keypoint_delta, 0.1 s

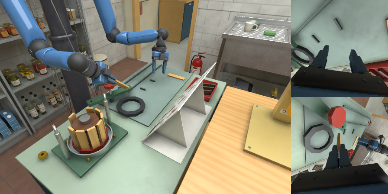R -163 434 716, 43 70 57, -2 -62 78, 9. L 80 517 965, -8 95 -30, 96 15 23, 58. Base. Camera 1420, -1 60 80, 100 1 0

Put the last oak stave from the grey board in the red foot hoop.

R463477475496520463491536462 L549508518498506551515509508 B500500500
